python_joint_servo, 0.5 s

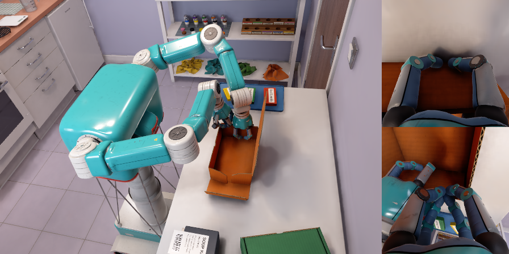R joints 104 13 -78 83 84 -76 -41, 430 121 85, 26 16 -95, -69 72 -7, 0, tips 0 -8 124, 10 0 124, 0 4 121, -9 0 123. L joints 106 41 -106 91 -74 62 111, 499 128 16, 6 0 -100, 68 73 5, 13, tips 0 15 120, 15 0 120, 0 -11 120, -14 0 120. Torso joints 381. Base. Camera 592 -751 973, -25 66 -71, 96 24 -11
right.servo_j([1.811, 0.221, -1.356, 1.453, 1.463, -1.332, -0.713])
right.gripper.move(0.000)
right.move_thumb(0.000, -0.008, 0.124)
right.move_index(0.010, 0.000, 0.124)
right.move_middle(0.000, 0.004, 0.121)
right.move_ring(-0.009, 0.000, 0.123)
left.servo_j([1.848, 0.714, -1.856, 1.594, -1.289, 1.085, 1.944])
left.gripper.move(0.013)
left.move_thumb(0.000, 0.015, 0.120)
left.move_index(0.015, 0.000, 0.120)
left.move_middle(0.000, -0.011, 0.120)
left.move_ring(-0.014, 0.000, 0.120)
torso.move(0.381)
base.move(0.000, 0.000, 0.000)

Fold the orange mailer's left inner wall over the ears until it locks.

right.servo_j([1.791, 0.198, -1.379, 1.423, 1.463, -1.329, -0.729])
right.gripper.move(0.022)
right.move_thumb(0.000, -0.008, 0.123)
right.move_index(0.008, 0.000, 0.123)
right.move_middle(0.000, 0.028, 0.130)
right.move_ring(-0.003, 0.000, 0.122)
left.servo_j([1.842, 0.710, -1.858, 1.591, -1.290, 1.080, 1.944])
left.gripper.move(0.011)
left.move_thumb(0.000, 0.016, 0.119)
left.move_index(0.016, 0.000, 0.120)
left.move_middle(0.000, -0.013, 0.119)
left.move_ring(-0.015, 0.000, 0.120)
torso.move(0.380)
